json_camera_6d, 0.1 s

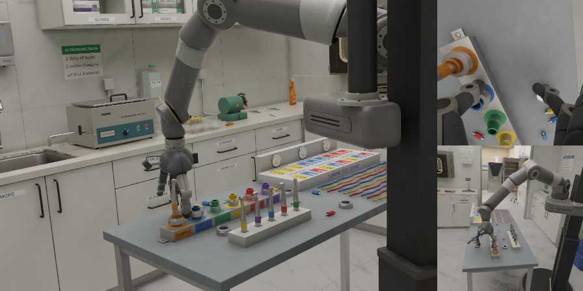R -115 178 1505, 6 98 19, -35 -15 92, 86, tips 0 -57 176, 30 125 157, 0 52 178, -30 123 159. Base. Camera 1338, -6 -98 -19
{"arm": {"position": [-0.115, 0.178, 1.505], "rotation": [-0.936, 0.123, -0.331, -0.347, -0.155, 0.925], "gripper": 0.086, "thumb": [0.000, -0.057, 0.176], "index": [0.030, 0.125, 0.157], "middle": [0.000, 0.052, 0.178], "ring": [-0.030, 0.123, 0.159]}, "base": [0.000, 0.000, 0.000]}

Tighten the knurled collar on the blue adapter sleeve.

{"arm": {"position": [-0.104, 0.172, 1.531], "rotation": [-0.933, 0.124, -0.337, -0.354, -0.159, 0.922], "gripper": 0.079, "thumb": [0.000, -0.050, 0.176], "index": [0.030, 0.124, 0.158], "middle": [0.000, 0.051, 0.178], "ring": [-0.030, 0.125, 0.157]}, "base": [0.000, 0.000, 0.000]}
